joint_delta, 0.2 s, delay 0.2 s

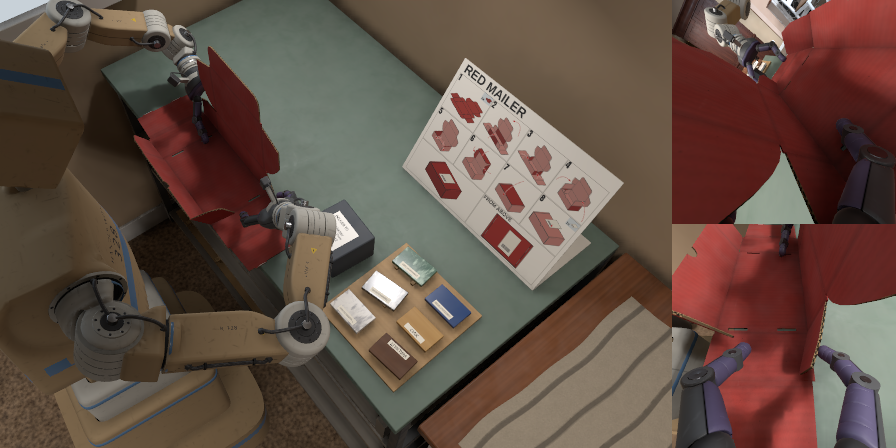R joints 71 26 -74 89 -55 7 145, 417 -3 803, -2 75 -66, 100 2 0, 77, tips 0 -47 146, 0 47 147. L joints 80 52 -106 64 -22 71 83, 446 249 825, -3 -95 -32, -63 26 -73, 76, tips 0 69 145, 0 -23 148. Torso joints 387. Base. Camera 127 -764 1985, 29 45 -84, 84 -54 0

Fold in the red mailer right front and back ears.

R413549528585573486485501t500499500i500500500 L494500496497507494487524t500525489i500500500 B500500500
